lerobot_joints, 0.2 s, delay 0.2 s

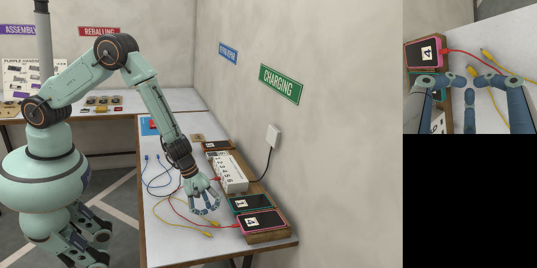R joints 29 40 104 51 -3 138, 515 -325 62, 41 -33 -85, -68 51 -52, 14, tips 0 -15 133, 13 8 132, -13 7 132. Torso joints 285. Base. Camera 303 -957 708, 23 86 -46, 97 -23 5
{"j1.pos": 29.0, "j2.pos": 40.4, "j3.pos": 104.2, "j4.pos": 50.5, "j5.pos": -2.8, "j6.pos": 138.2, "grip.pos": 10, "thumb_x.pos": 0.0, "thumb_y.pos": -14.9, "thumb_z.pos": 132.6, "index_x.pos": 13.0, "index_y.pos": 7.8, "index_z.pos": 132.3, "middle_x.pos": -13.2, "middle_y.pos": 7.2, "middle_z.pos": 132.2, "t1.pos": 284.7, "forward.pos": 0.0, "left.pos": 0.0, "turn_left.pos": 0.0}

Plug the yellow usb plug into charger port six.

{"j1.pos": 25.6, "j2.pos": 44.4, "j3.pos": 106.8, "j4.pos": 36.2, "j5.pos": -14.2, "j6.pos": 161.7, "grip.pos": 10, "thumb_x.pos": 0.0, "thumb_y.pos": -14.5, "thumb_z.pos": 132.6, "index_x.pos": 13.4, "index_y.pos": 7.5, "index_z.pos": 132.5, "middle_x.pos": -13.5, "middle_y.pos": 7.4, "middle_z.pos": 132.6, "t1.pos": 284.7, "forward.pos": 0.2, "left.pos": 0.0, "turn_left.pos": 0.0}
